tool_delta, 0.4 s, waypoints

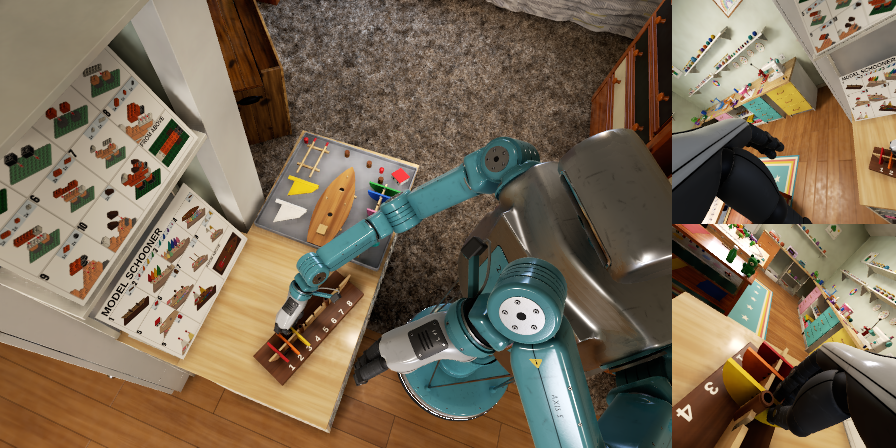R -133 1194 299, -7 99 -8, -66 -11 -75, 1, tips 14 39 124, 21 54 125, 4 55 125. L 89 603 110, 0 100 0, 94 0 33, 96, tips 15 12 123, 21 -106 124, 4 -106 125. Base. Camera 1273, 0 88 47, 100 0 0

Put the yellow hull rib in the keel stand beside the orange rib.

R500500501500500500506t500497500i500503500m500504500
